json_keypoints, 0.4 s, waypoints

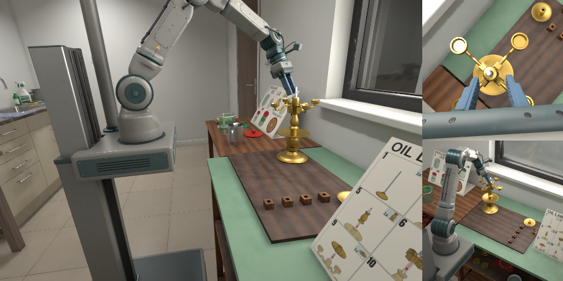R 657 84 305, 30 -30 -90, -71 -71 0, 42. Base. Camera 223 -772 422, 10 94 -32, 99 -13 -6
{"arm": {"points": [621.0, 120.5, 413.4, 679.0, 105.9, 304.9, 635.1, 62.2, 305.0]}, "base": [0.0, 0.0, 0.000]}

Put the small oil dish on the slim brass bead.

{"arm": {"points": [595.5, 77.1, 451.2, 653.3, 61.1, 342.8, 608.4, 18.4, 342.8]}}
